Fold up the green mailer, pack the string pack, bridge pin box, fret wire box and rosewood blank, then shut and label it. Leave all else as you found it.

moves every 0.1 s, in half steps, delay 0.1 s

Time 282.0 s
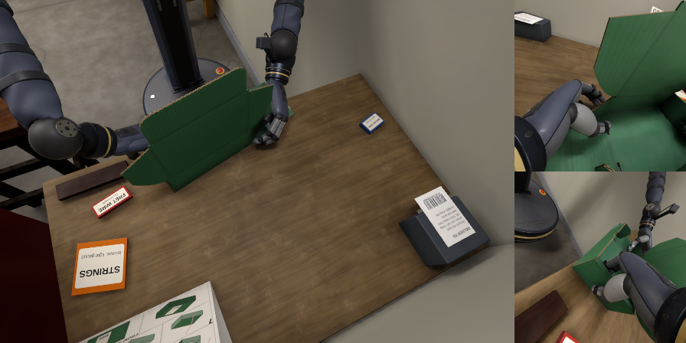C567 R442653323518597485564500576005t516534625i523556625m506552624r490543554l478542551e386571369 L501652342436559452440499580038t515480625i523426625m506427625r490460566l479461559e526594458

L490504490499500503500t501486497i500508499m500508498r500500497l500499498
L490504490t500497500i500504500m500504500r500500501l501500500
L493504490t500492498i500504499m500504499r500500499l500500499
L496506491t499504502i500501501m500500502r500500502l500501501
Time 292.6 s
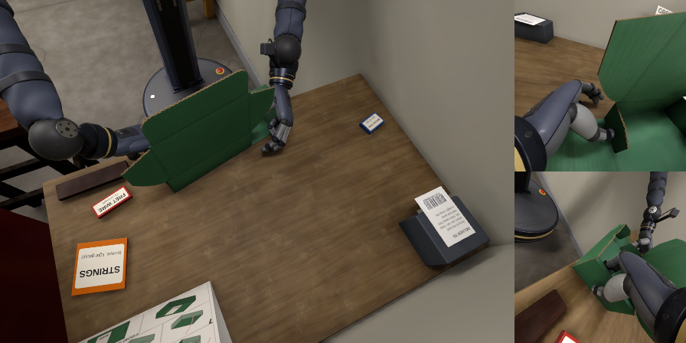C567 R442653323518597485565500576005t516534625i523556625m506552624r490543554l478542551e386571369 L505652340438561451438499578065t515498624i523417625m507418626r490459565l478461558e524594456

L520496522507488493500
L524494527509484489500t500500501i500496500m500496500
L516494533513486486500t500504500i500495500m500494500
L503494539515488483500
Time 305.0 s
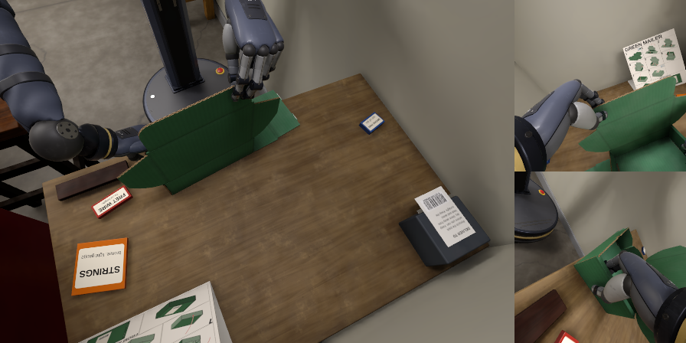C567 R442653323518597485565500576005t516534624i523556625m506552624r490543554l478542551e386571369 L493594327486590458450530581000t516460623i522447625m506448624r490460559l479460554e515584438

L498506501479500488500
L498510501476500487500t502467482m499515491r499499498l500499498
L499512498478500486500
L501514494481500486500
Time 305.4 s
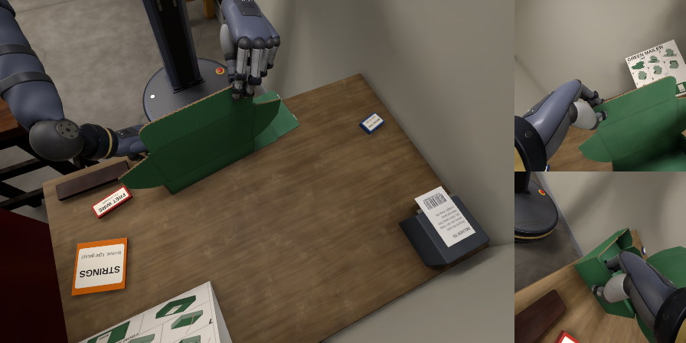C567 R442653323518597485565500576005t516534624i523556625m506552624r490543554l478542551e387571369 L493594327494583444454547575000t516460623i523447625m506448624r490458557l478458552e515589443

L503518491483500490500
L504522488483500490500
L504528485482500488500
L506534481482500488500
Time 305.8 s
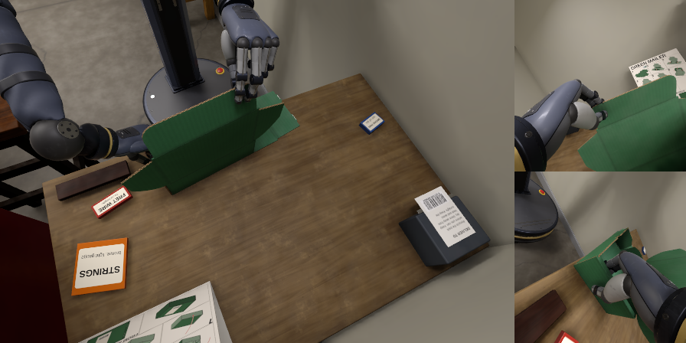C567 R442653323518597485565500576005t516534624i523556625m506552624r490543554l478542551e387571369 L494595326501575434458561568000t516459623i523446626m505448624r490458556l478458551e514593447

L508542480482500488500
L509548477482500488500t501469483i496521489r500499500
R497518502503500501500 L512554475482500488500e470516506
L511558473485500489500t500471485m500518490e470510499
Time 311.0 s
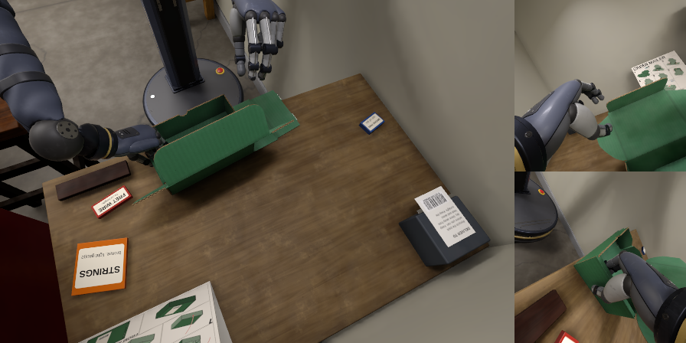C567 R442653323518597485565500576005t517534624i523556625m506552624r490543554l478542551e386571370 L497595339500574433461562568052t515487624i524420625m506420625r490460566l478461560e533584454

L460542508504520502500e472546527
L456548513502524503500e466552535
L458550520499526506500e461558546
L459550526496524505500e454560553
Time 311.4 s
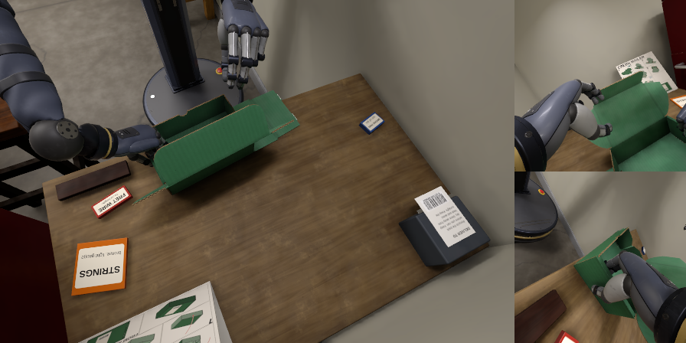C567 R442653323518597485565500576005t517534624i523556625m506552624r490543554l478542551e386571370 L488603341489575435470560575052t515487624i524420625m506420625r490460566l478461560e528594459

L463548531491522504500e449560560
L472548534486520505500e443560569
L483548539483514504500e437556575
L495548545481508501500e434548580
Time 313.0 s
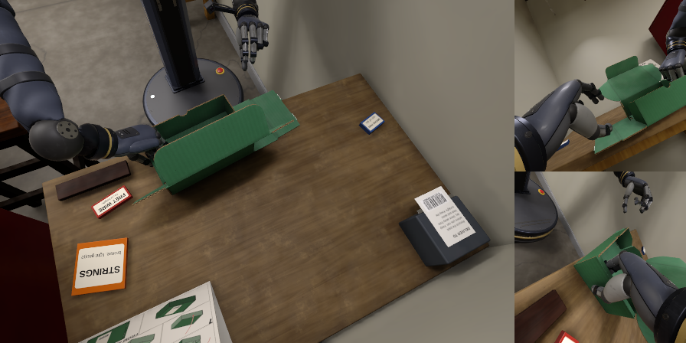C567 R442653323518597485565500576005t517534624i523556625m506552624r490543554l478542551e386571369 L497638388505549413484587547052t515487624i524420625m506420625r490460566l478461560e481616516

L503504501500498500500
hold
L499502496
hold
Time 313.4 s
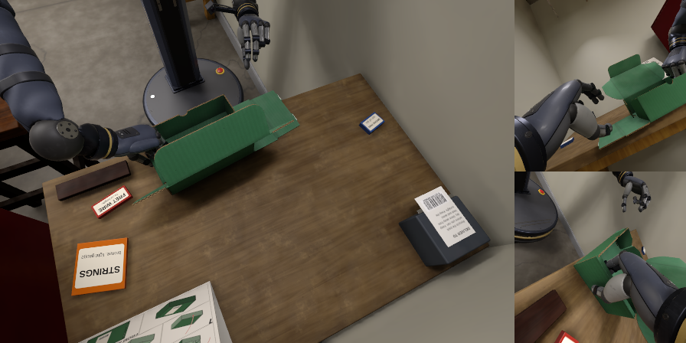C567 R442653323518597485565500576005t517534624i523556625m506552624r490543554l478542551e386571369 L498639389508548413484587546052t515487624i524420625m506420625r490460566l478461560e480616517

L499516488502502499500t500505500i500495500m500495500
L498542472504504499500
L498558462506506498500
L499556460506506498500
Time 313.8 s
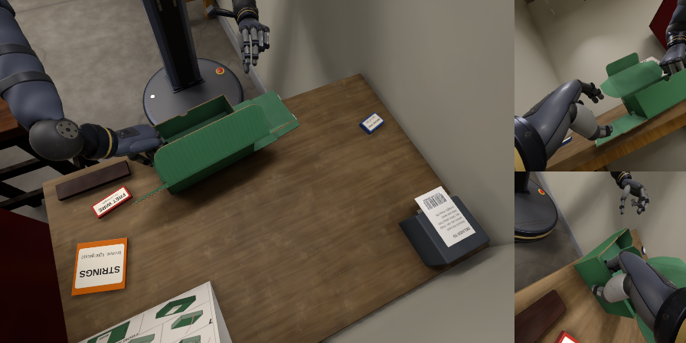C567 R442653323518597485565500576005t517534624i523556625m506552624r490543554l478542551e386571369 L497643387507549413485587548058t515490624i524416625m506416625r490460566l478461560e481617514

L500546461504506499500
L501536463
L505528465502502499500
L506522467
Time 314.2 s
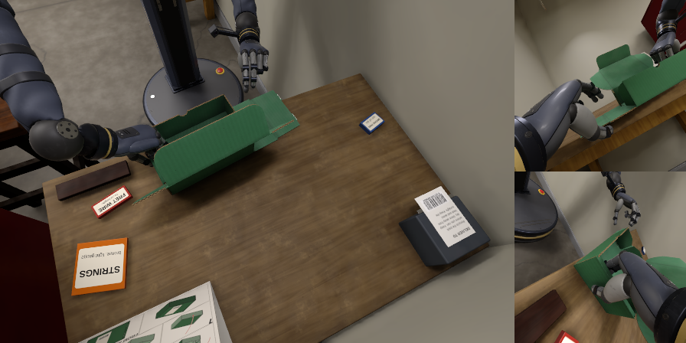C567 R442653323518597485565500576005t517534624i523556625m506552624r490543554l478542551e386571369 L497653379504551414487586550061t515491624i524415625m506415625r490460566l478461560e485618504

L510518469499500498500
L513514469498500497500
L514508468
L513502469
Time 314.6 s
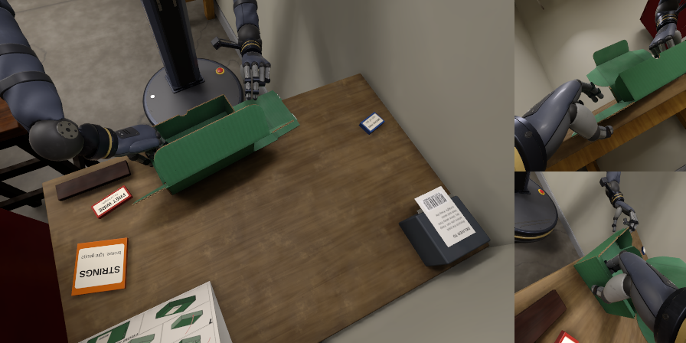C567 R442653323518597485565500576005t517534624i523556625m506552624r490543554l478542551e386571369 L499657373504550413489586549061t515491624i524415625m506415625r490460566l478461560e487618495

L511498473
L510496476
L509494482
L508488490
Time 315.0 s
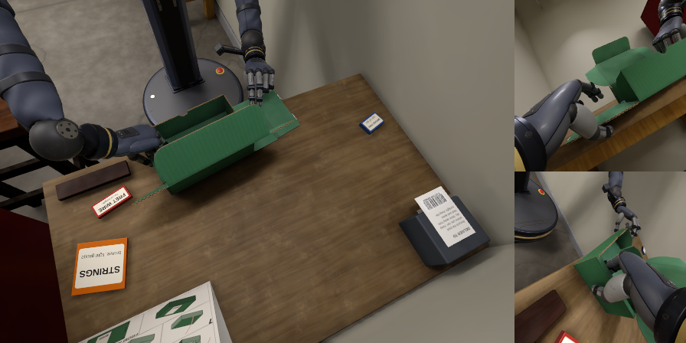C567 R442653323518597485565500576005t517534624i523556625m506552624r490543554l478542551e386571369 L502656367504550413489586549061t515491624i524415625m506415625r490460566l478461560e489618489

L505482497500498500500
L503476498
L503470498500498500500t500506500i500494500m500494500
L506462498501498502500t499507500
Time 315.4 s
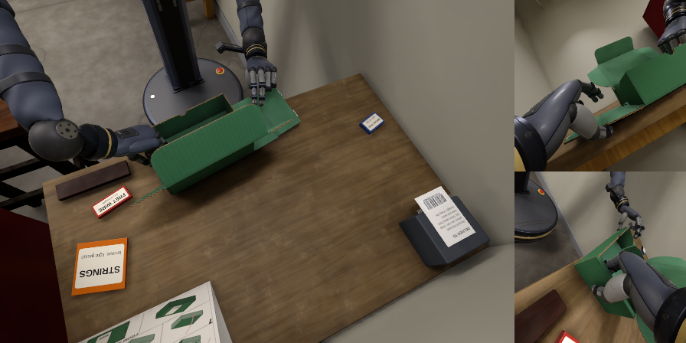C567 R442653323518597485565500576005t517534624i523556625m506552624r490543554l478542551e386571370 L503652366505550413489586549062t515492624i524415625m506415625r490460566l478461560e489618491

L508456497499498503500t499507500
L508452497499500506500
L504446495502500506500
L496440491504502509500m500500501
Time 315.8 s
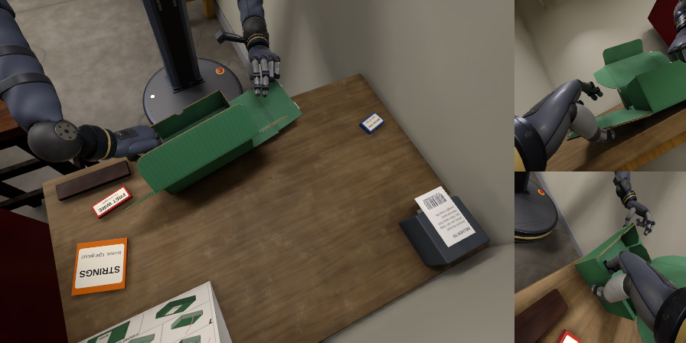C567 R442653323518597485565499576005t517534624i523556625m506551623r490543555l478542551e387572370 L504643366505550413486586549076t515500624i524409625m506409625r490460566l478461560e489618494

L486440483506506513500t500498501
L479442473510508515500
L470450467512510514500t501497501
L463464465512512511500t501497500
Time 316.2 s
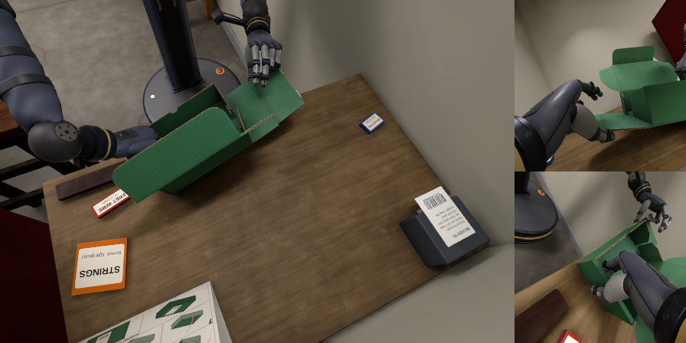C567 R442653323518597485565499576005t518533625i523556625m506550623r490543556l478542551e387572370 L501630363497554416481582554076t514500625i524409625m506409626r490460566l478461560e492618495

Rt498520493i499494498m500499500 L459478465513514508500t502496500
L460484467512512506500
L471490476508508504500t503495501
L484496487t505494501
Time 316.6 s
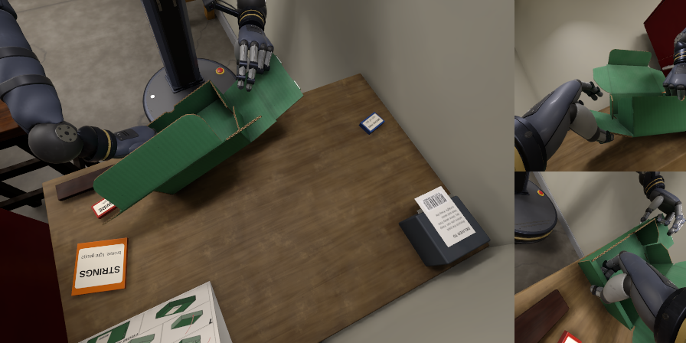C567 R442654323519597486565498576006t519533625i523557625m506551623r490543556l478542551e387572370 L493624356486562423481575563077t511501624i524409625m506409626r490460566l479461560e498617488

Lt507492501l501500500
Lt509491501
Rt496520494m500497499 L498500497t509491501
L503502498499498503500t510491502
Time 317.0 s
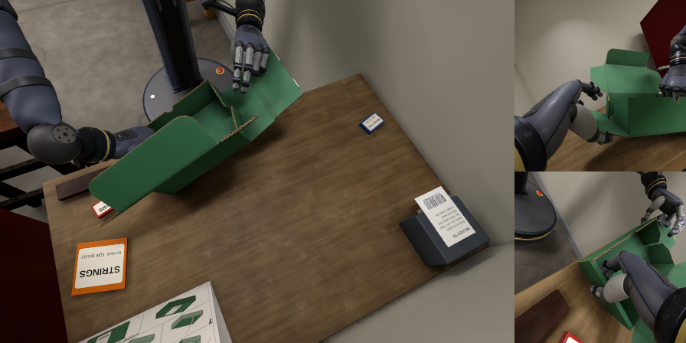C567 R441654323520597487565497576006t519533625i522557625m506551624r490543556l478542551e387572370 L491624355485563424483574565076t510500623i524409625m506409626r490460566l479461559e499616487

L521510510499494503500
L549520525498488501500t510491502
L557526541498486501500t502495501i500503501m500501500
Rt495519493m500496498 L546526549498488501500t498490500i499507501m500505500r500500499l500500499
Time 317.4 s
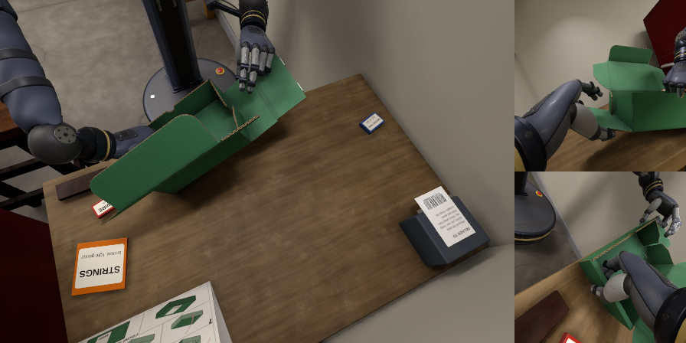C567 R442654323520597487565497576006t518534625i522558625m506552624r490543556l478542551e387572370 L496626358487563423480574564072t519496625i524409625m506409626r490460566l479461560e500616489

L524522552501494502500t497482498i499512500m500510499r500500497l500500497
L502518552503498501500t499474496i499514499m500513498
L483514556504502499500t498508499i501496499m500498500r500500501l500500501
L466510560504506499500t498518500i501491500l500500502
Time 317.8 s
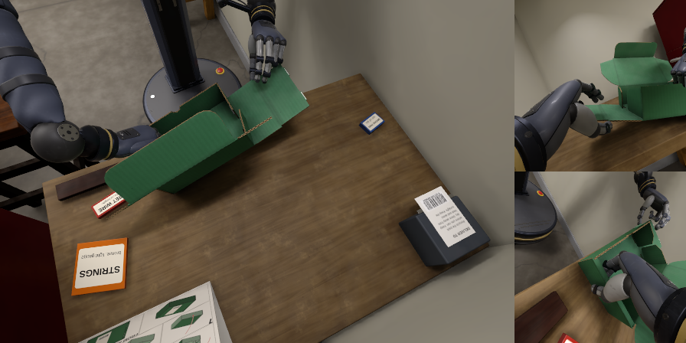C567 R442654323519597486565498576005t517535625i523558625m506552624r490543556l478542551e387572370 L502630369491563423476574563044t517478624i523421625m506418625r490460563l479461557e498617501

Rt496516494i499490496m500495497 L467506547504508499500t499520501
L482504522503504501500r500500501l500500501
Lt500501500
hold
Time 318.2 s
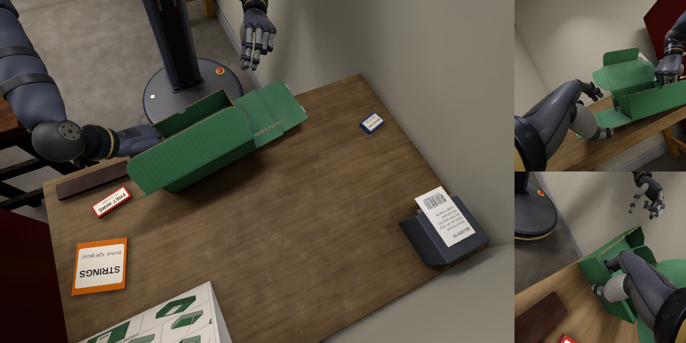C567 R443654324518597486565499576005t517536624i523558625m507553624r490543556l478542551e387572370 L496632379488565425479572566067t515494624i524412625m506412625r490460566l479461559e498616510

hold
L509522496490494492500t500503500i500497500m500497500
L518544497480490485500
L518550497477488484500t500502500i500498500
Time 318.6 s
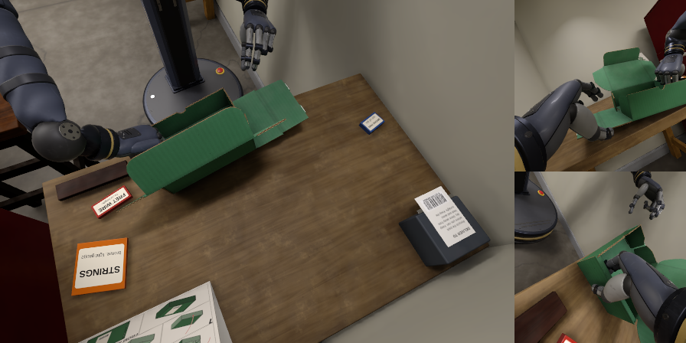C567 R443654323518597486565499576005t517536624i523559625m507553624r490543556l478542551e387572370 L497633379491563423479575563068t515495624i524411625m506411625r490460566l479461560e495617510

L519542492478490486500
L519532489482492488500
L521524485486494490500
L523516477489496491500
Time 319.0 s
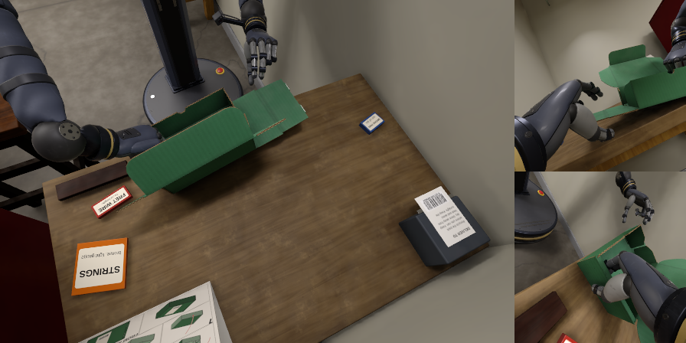C567 R443654323518597486565499576005t517536624i523559625m507553624r490543556l478542551e387572370 L502642377503550413484586549072t515497624i524409625m506409625r490460566l479461560e488618506

L524508464490498492500
L526506453494498495500
L525506449495498496500
L519504458496500498500
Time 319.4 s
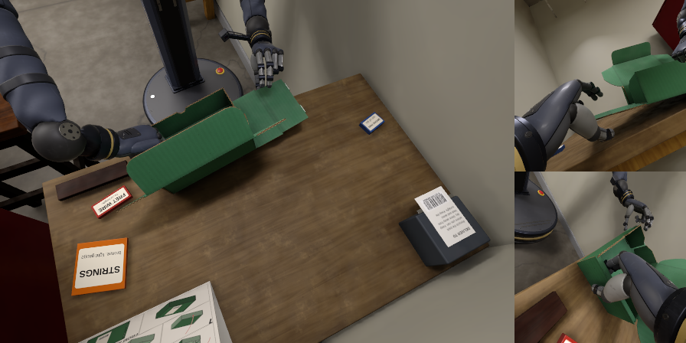C567 R443654323518597486565499576005t517536624i523559625m507553624r490543556l478542551e387572370 L507644371507543410488590542072t515497624i524409625m506409625r490460566l479461560e490618496

Rt497511496i500493498m499495498 L511504470
Rt499504499i500498499m500498499 L504504485
Rt500499500i500501500m500501500 L501504494
R493508500t500498500i500502500m500502500
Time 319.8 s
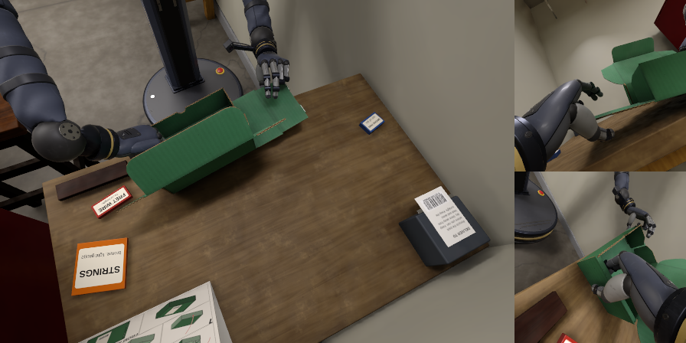C567 R443654323518597486565499576006t517535624i523559625m506553624r490543556l478542551e387572370 L510644364508541409489591540072t515497624i524409625m506409625r490460566l479461560e492617488

Rt499500500i499500500m500501500 L500504500
R496502501t500499500i500501500m500502500 L500506500
R497500499t500496500i500504500m500504500 L500506500
R497498499t499494500i501508500m500510501r500500504l500500503 L499506498499500498500
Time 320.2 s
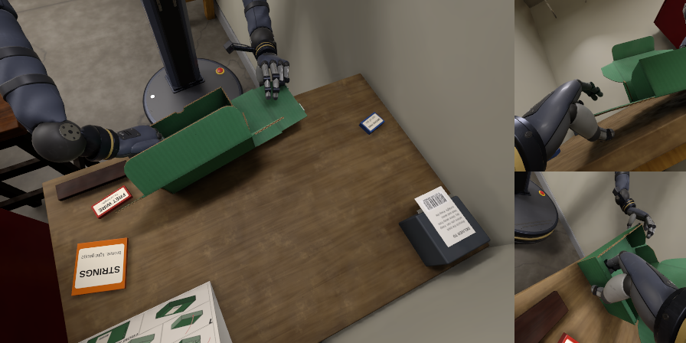C567 R442654324518597486565499576010t517533625i522561625m507555624r490543555l478542551e386572370 L510645364508541409489591540072t515497624i524409625m506409625r490460566l479461560e492617488

R500494500i501505500m500508501r500497507l500499503 L500508500
R499492498t498494500i501506500m500510501r500498505 L500508500
R499488498500502500500i500502500r500498508l501498505 L500508500
R500470500500510500500t499498500r500500506l500499503 L500508500
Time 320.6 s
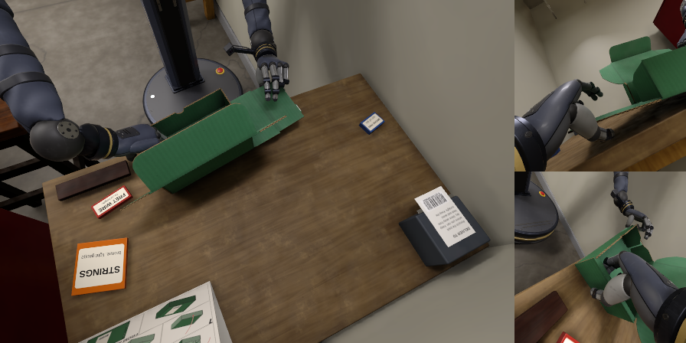C567 R442653323517597486565499576024t516527625i524567625m507564625r490541561l478541554e385571369 L510647364508541409489591540072t515497624i524409625m506409625r490460566l479461560e492617487

R502450499500520500500r500500503l500500503 L500506500
R500438500500530500500r500499501l500500502e428460491
R501436502501536502500t500504500i500497500m500496500r500499500l501499502 L498500501
R505450504503538501500i500496500l501499502
